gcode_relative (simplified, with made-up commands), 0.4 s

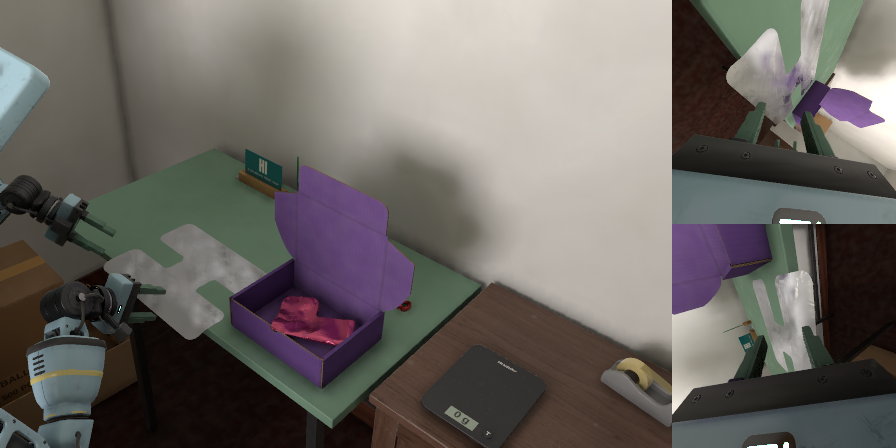R 484 -9 76, 80 29 -53, -49 -19 -85, 50. L 442 248 83, 70 -50 -51, 52 -15 84, 50. Base. Camera 279 -1079 1000, 42 71 -56, 87 -48 5

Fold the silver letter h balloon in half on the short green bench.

T1 G91 G1 X10.9 Y-17.4 Z-27.6 A1.1 B-3.6 C0.2 S49.8
T2 G91 G1 X-27.0 Y-14.3 Z-35.5 A-11.7 B-3.2 C6.5 S50.0
